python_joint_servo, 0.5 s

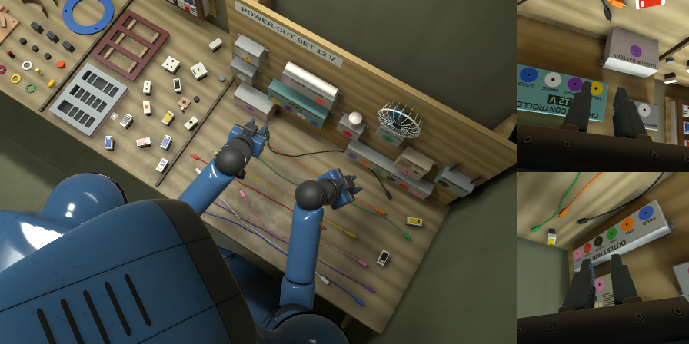R joints -24 1 116 -34 -89 51, 522 -151 203, 58 -35 -73, 55 83 4, 24. L joints -14 -7 122 -17 -71 21, 527 164 199, 72 10 -69, -13 99 0, 30. Torso joints 756. Base. Camera 99 -121 1530, 23 15 -96, 53 -85 -1
right.servo_j([-0.427, 0.014, 2.021, -0.592, -1.555, 0.886])
right.gripper.move(0.024)
left.servo_j([-0.251, -0.128, 2.123, -0.296, -1.233, 0.372])
left.gripper.move(0.030)
torso.move(0.756)
base.move(0.000, 0.000, 0.000)

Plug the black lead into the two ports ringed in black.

right.servo_j([-0.466, 0.189, 1.662, -0.672, -1.664, 1.309])
left.servo_j([-0.277, -0.085, 1.904, -0.392, -1.110, 0.540])
